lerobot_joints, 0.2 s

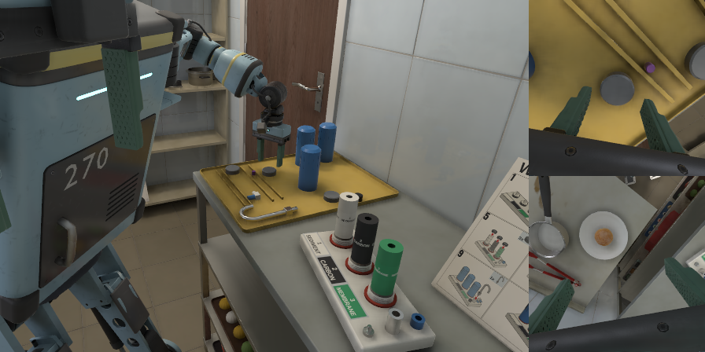R joints 15 134 31 119 140 -87 41, 320 -291 431, 0 0 -100, 0 100 0, 110. L joints 98 113 -108 114 -98 64 -105, 211 588 52, 0 0 -100, -95 30 0, 60. Torso joints 472. Base. Camera 500 -466 536, -25 86 -44, 95 30 4
{"right_j1.pos": 15.1, "right_j2.pos": 134.3, "right_j3.pos": 30.6, "right_j4.pos": 119.1, "right_j5.pos": 140.3, "right_j6.pos": -86.7, "right_j7.pos": 41.3, "right_grip.pos": 100, "left_j1.pos": 98.4, "left_j2.pos": 112.7, "left_j3.pos": -108.4, "left_j4.pos": 113.9, "left_j5.pos": -98.3, "left_j6.pos": 64.0, "left_j7.pos": -104.7, "left_grip.pos": 55, "t1.pos": 472.0, "forward.pos": 0.0, "left.pos": 0.0, "turn_left.pos": 0.0}

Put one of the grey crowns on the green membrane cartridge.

{"right_j1.pos": 15.1, "right_j2.pos": 134.3, "right_j3.pos": 30.6, "right_j4.pos": 119.1, "right_j5.pos": 140.3, "right_j6.pos": -86.7, "right_j7.pos": 41.3, "right_grip.pos": 100, "left_j1.pos": 97.4, "left_j2.pos": 111.0, "left_j3.pos": -110.9, "left_j4.pos": 112.5, "left_j5.pos": -99.1, "left_j6.pos": 60.6, "left_j7.pos": -104.0, "left_grip.pos": 55, "t1.pos": 471.9, "forward.pos": -0.1, "left.pos": 0.0, "turn_left.pos": 0.0}
